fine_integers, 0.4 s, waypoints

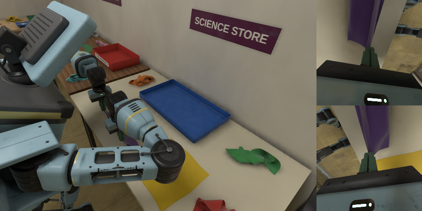R 370 -127 92, 0 1 -100, 99 -14 0, 2. L 408 123 91, -1 0 -100, -99 15 1, 2. Base. Camera 125 -643 714, 53 58 -62, 75 -66 2
37046,-12729,9231,-23643,-20590,-48,182,40771,12296,9089,20466,-23741,-15,175,0,0,0

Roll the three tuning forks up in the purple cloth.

34555,-12394,6341,-23661,-20627,-72,285,38334,12655,6234,20541,-23748,120,281,-1,4,-1
